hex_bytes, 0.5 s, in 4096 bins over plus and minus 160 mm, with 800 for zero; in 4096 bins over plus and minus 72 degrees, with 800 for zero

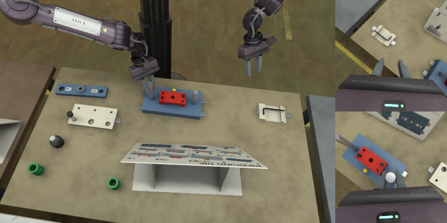R -76 790 525, 23 90 -38, -85 0 -53, 23. L 353 748 582, 22 86 -45, -90 0 -43, 40. Base. Camera 902, 0 89 47, 100 1 0

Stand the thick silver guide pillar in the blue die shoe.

76F805930800800800FFE800800800800800800A3C800800800
